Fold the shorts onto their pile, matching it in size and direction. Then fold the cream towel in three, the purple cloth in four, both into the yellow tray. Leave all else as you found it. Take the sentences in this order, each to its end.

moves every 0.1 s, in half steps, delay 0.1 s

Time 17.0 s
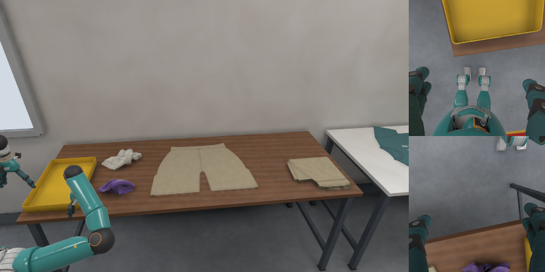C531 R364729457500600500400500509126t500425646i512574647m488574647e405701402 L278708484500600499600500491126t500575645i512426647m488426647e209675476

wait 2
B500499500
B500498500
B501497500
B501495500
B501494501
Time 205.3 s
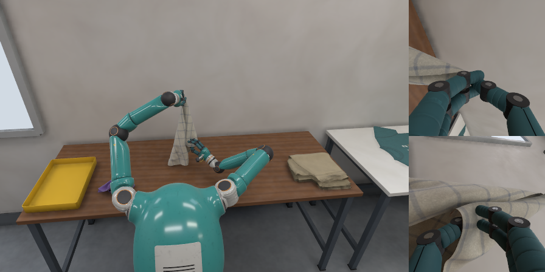C531 R476719591426459554533409476000t500489646i512505647m488506647e578702537 L467649601523537590509407536000t500501643i512502644m488500645e392665529

Rt500505500
Rt500506499
Rt500507497i500494497m500494497
Rt500517491i500486493m500485493
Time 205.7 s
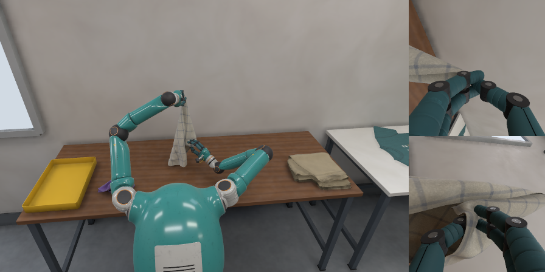C531 R476720591426459554533409476000t500491647i512504648m488504648e578702538 L467649601523537590509407536000t500501643i512502644m488500645e392665529

Rt500525485i500479489m500478488
Rt500527483i500477487m500477487
hold
hold
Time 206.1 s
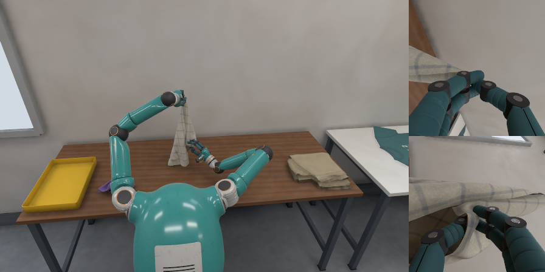C531 R476720591426459554533409476000t500493645i512503647m488502647e578702538 L467649601523537590509407536000t500501643i512502644m488500645e392665529

hold
hold
hold
hold
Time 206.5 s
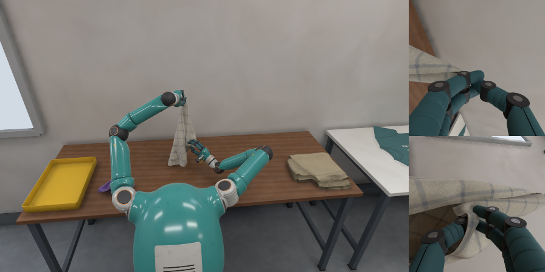C531 R476720591426459554533409476000t500493645i512503647m488502647e578702538 L467649601523537590509407536000t500501643i512502644m488500645e392665529

hold
hold
hold
hold
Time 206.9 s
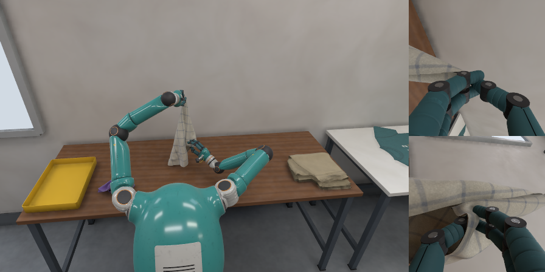C531 R476720591426459554533409476000t500493645i512503647m488502647e578702538 L467649601523537590509407536000t500501643i512502644m488500645e392665529

hold
hold
hold
hold
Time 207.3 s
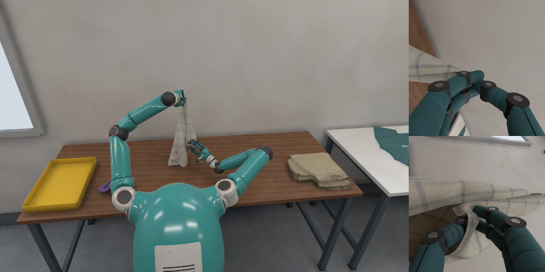C531 R476720591426459554533409476000t500493645i512503647m488502647e578702537 L467649601523537590509407536000t500501643i512502644m488500645e392665529

Re510516495
Re515532492
Re521536489
Re518536489 Lt500480487e501500501
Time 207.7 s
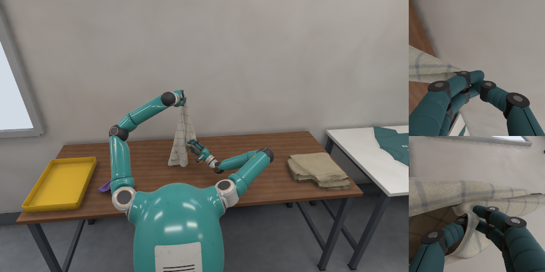C531 R475720591426459554533409476000t500493645i512503647m488502647e579705537 L467650601523537590509407536000t500501643i512502644m488500645e392665529

Re515534489 Le500498500
R500502500e515532489
Re511536491
Re511532491
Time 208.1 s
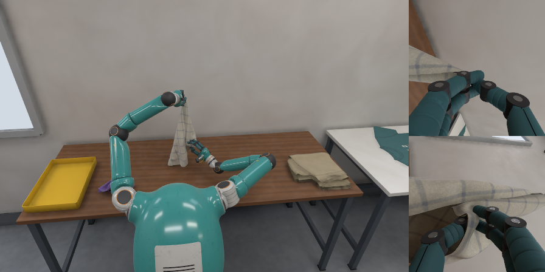C531 R475720591426459554533409476000t500493645i512503647m488502647e583713534 L467650601523537590509407536000t500501643i512502644m488500645e392665529

Re512532490
Re509538490
Re511542488
R500502500e511538488
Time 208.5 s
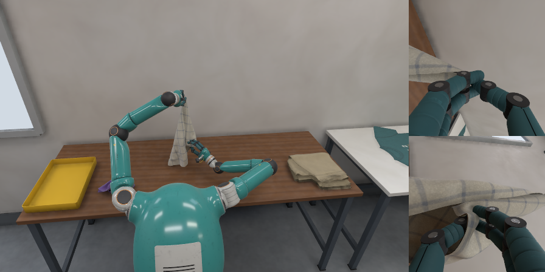C531 R476720591426459554533409476000t500493645i512502647m488502647e585721532 L467649601523537590509407536000t500501643i512502644m488500645e392665529

R506496500494498500500e511524485 L494498497
R517474496483494501500 L474496490e479512502
R527456495473490503500 L457494482500502500500e463520504
R528448493469488504500 L451494482
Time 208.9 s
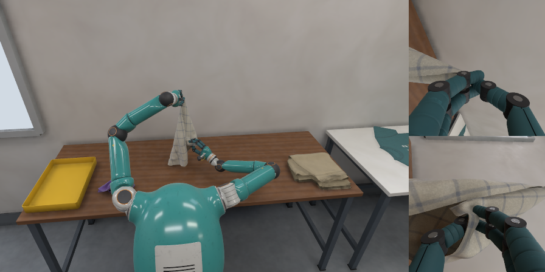C531 R478716591425463555534407485000t500493645i512502647m488502647e588724529 L464649599523537590510407536000t500501643i512502644m488500645e390666529

R528446496469488504500 L454492482500502500500
R525448496469490504500 L457494482500504500500
R525444496469490504500 L457494482
R521444495469490504500 L460494485500502500500
